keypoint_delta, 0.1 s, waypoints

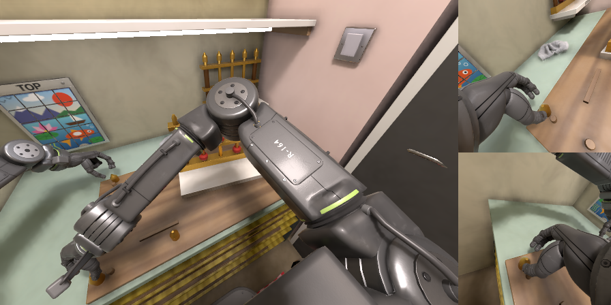R -312 422 76, -10 94 -33, -95 0 31, 34, tips 13 16 104, 20 63 105, 5 63 105, -8 34 56, -18 32 50. L -443 422 369, 35 94 -1, -5 0 -100, 34, tips 13 -16 104, 20 -63 105, 5 -62 105, -8 -34 56, -18 -33 50. Base. Camera 490, 0 67 74, 100 0 0

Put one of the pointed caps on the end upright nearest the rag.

R500500500504500499496500502t500500500m500500500r500500500l499500500 L501512499502500506500500497t500500500i500500500m500500500r500500500l500500500 B500500500
